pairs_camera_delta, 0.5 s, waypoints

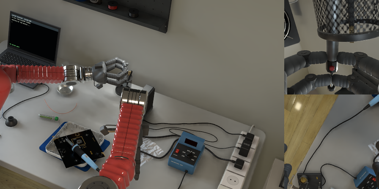R -44 197 1474, -9 75 65, -13 -66 74, 126, tips 18 -74 147, 18 74 147, -18 74 147, -18 -74 147. L -59 -99 1964, 99 -9 8, -12 -76 64, 9, tips 18 13 130, 18 -12 130, -18 -7 131, -18 8 130. Camera 1351, 9 -75 -65

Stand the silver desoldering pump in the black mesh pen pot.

R: position x=-1 y=+0 z=+0 | L: position x=-2 y=+13 z=+10 rotation rx=-0.4 ry=-0.6 rz=+0.6 grip=+2 thumb thumb_x=+0 thumb_y=+1 thumb_z=+0 index index_x=+0 index_y=-1 index_z=+0 middle middle_x=+0 middle_y=-1 middle_z=+0 ring ring_x=+0 ring_y=+1 ring_z=+0
